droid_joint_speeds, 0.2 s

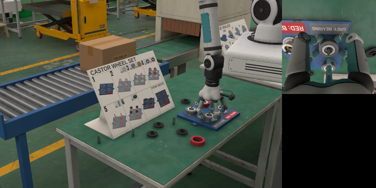R joints 32 60 136 0 -16 -54, 275 -133 35, 0 0 -100, 93 37 0, 63, tips 0 -41 147, 38 -12 147, 23 32 147, -23 32 147, -38 -12 147. Torso joints 876. Base. Camera -46 1240 722, 40 -83 -39, -90 -44 1

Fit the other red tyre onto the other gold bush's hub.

[0.00, 0.00, 0.00, 0.00, 0.00, 0.00, 0.56, 0.000, 0.000, 0.000, -0.006, -0.001, 0.000, 0.000, 0.000, 0.000, 0.002, -0.006, 0.000, 0.006, 0.003, 0.000, 0.000, 0.000, 0.000, 0.00]
